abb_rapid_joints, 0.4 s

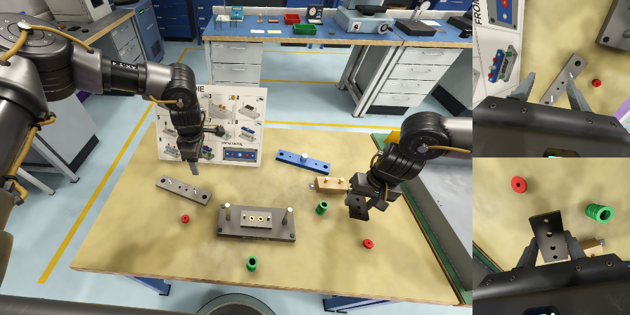R joints 97 50 -118 112 -67 -4 -20, 459 -354 64, 0 1 -100, 17 98 1, 50. L joints 103 19 -120 95 -64 10 76, 544 169 112, 0 0 -100, -100 0 0, 62. Torso joints 788. Base. Camera 129 5 631, 66 5 -75, 8 -100 0
T_ROB_R: MoveAbsJ [97.4,49.6,-118.5,111.8,-66.7,-3.6,-19.8], vmax, fine, tool0;
T_ROB_R: g_MoveTo 49.9;
T_ROB_L: MoveAbsJ [103.3,18.6,-119.6,95.2,-63.8,10.3,75.5], vmax, fine, tool0;
T_ROB_L: g_MoveTo 61.9;
Set_torso [787.5];
Set_base [0.0,0.0,0.0];

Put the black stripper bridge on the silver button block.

T_ROB_R: MoveAbsJ [99.5,44.4,-117.1,115.1,-68.8,-2.3,-1.6], vmax, fine, tool0;
T_ROB_R: g_MoveTo 39.8;
T_ROB_L: MoveAbsJ [103.6,18.8,-119.5,95.5,-63.9,10.4,75.5], vmax, fine, tool0;
Set_torso [785.0];
